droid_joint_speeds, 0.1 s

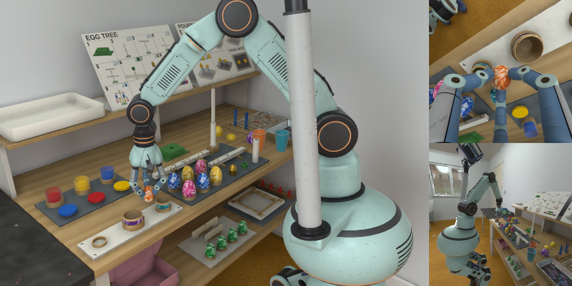R joints -37 28 104 -9 40 14, 367 297 96, 0 0 -100, 86 50 0, 26, tips 0 -19 146, 19 11 146, -19 12 146. Torso joints 210. Base. Camera -432 883 679, 62 -68 -41, -74 -67 0

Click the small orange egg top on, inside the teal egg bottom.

[0.24, -0.11, 0.27, 0.01, -0.19, -0.22, 0.92, 0.000, 0.000, 0.000, 0.000, 0.000, 0.000, 0.000, 0.000, 0.000, 0.000, 0.000, 0.000, 0.00]
